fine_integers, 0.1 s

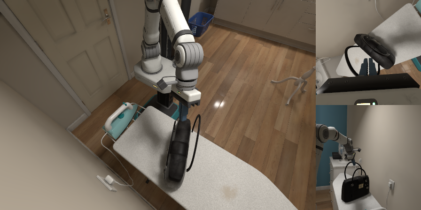R 449 458 1241, 36 25 -90, -40 -83 -39, 3. Camera 717 546 1714, -45 -34 -83, -59 81 -2
44879,45805,124057,-26851,6792,-4141,316

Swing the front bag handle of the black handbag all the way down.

45078,46053,123685,-26857,6794,-4147,658
